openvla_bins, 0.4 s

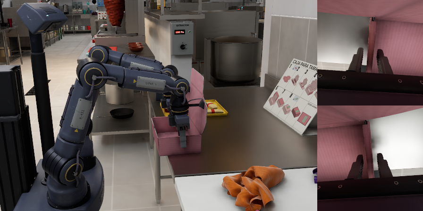R 91 141 1337, 9 95 30, 12 29 -95, 28. L 64 77 1567, 9 95 29, 11 28 -95, 28. Base. Camera 1366, -2 -96 -28

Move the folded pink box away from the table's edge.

128 128 128 128 128 129 52 128 128 128 128 128 128 51 128 128 128
